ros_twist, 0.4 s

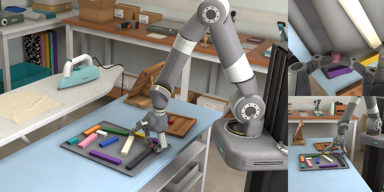R 385 -174 798, 6 -13 -99, 42 -89 14, 17, tips 0 -22 158, 30 119 162, 0 18 160, -30 119 162. Base. Camera 654 1381 1698, -13 -91 -39, -99 12 5

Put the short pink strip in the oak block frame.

twist: {linear: {x: 0.000, y: 0.000, z: 0.033}, angular: {x: 0.00, y: 0.00, z: 0.00}}
gripper: {position: 0.013}
thumb: {thumb_x: 0.000, thumb_y: 0.000, thumb_z: 0.000}
index: {index_x: 0.000, index_y: -0.013, index_z: 0.009}
middle: {middle_x: 0.000, middle_y: 0.000, middle_z: 0.000}
ring: {ring_x: 0.000, ring_y: -0.013, ring_z: 0.009}
cmd_vel: {linear: {x: 0.000, y: 0.000}, angular: {z: 0.000}}
